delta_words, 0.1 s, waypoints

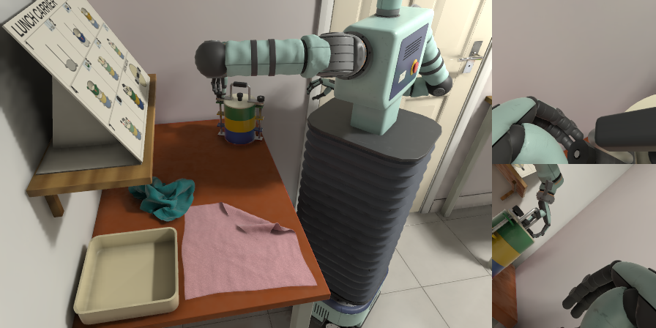R 284 633 1355, -72 70 6, -69 -72 6, 22, tips 13 22 105, 18 56 106, 4 56 105. L -92 567 1220, -1 100 0, 47 0 -88, 31, tips 13 -17 105, 18 -61 105, 3 -61 105. Base. Camera 753, 1 59 80, 100 -1 0

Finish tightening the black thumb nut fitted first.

R right 0 tipaway 0 open 1t500500500i499500499m500500500 L right 0 cw 1 close 6t500494500i500505500m500505500
